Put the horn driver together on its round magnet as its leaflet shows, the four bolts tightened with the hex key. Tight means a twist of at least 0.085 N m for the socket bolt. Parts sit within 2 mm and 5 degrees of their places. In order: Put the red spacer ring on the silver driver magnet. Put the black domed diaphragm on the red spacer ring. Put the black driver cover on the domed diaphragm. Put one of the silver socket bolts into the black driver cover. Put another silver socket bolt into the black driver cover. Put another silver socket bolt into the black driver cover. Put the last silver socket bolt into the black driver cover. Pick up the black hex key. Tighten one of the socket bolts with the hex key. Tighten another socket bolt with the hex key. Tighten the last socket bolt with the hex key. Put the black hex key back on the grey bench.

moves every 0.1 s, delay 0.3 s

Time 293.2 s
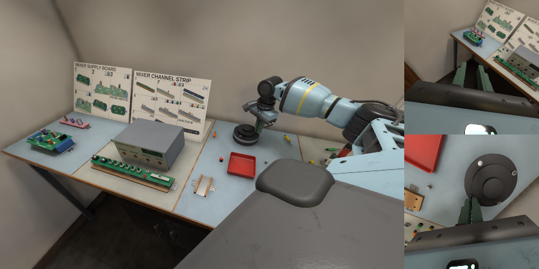C541 R565618392500600501447500585004e607561327 L360571264472541587595500531025e387562141 E460540

R498500501499446500500
R498500500499446500500
R498500500500446500500
R498500499500447500500
R499500499499446500500
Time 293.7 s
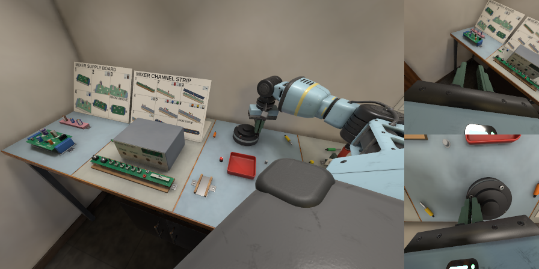C541 R564618393500600500400500509004e606562327 L360571264472541587595500531025e387562141 E460540

R499500499499446499500e500497500
R499500499499446500500
R499500499499446500500
R500501498499446500500
R500500498500447500500
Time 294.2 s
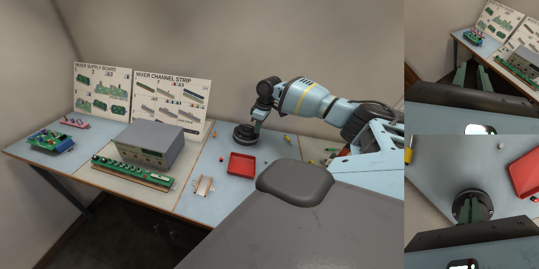C541 R563618392500600500440500420004e606562327 L360571264472541587595500531025e387562141 E460540

R501500499500446500500
R501500499499447500500
R501500499499447500500
R501500499500446500500
R502500499500446500500
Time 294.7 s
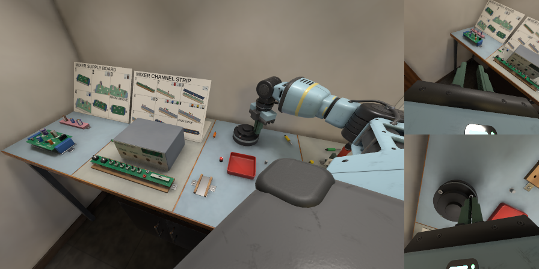C541 R563618391499600500546500411004e607561327 L360571264472541587595500531025e387562141 E460540

R502500499499450499500
R501502500499468500500
R500504500500489500500
R500503500
hold
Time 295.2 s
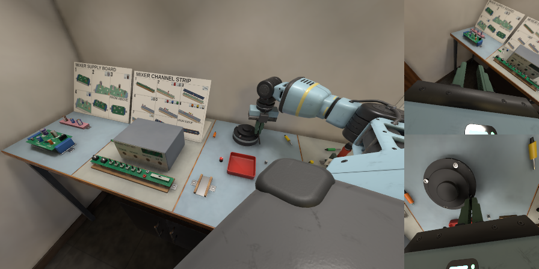C541 R564618391500600499599500486004e607561327 L360571264472541587595500531025e387562141 E460540

hold
hold
R499500500500522500500
R499500500500543500500
R499500500500550501500e500498500
R499500500501550501500
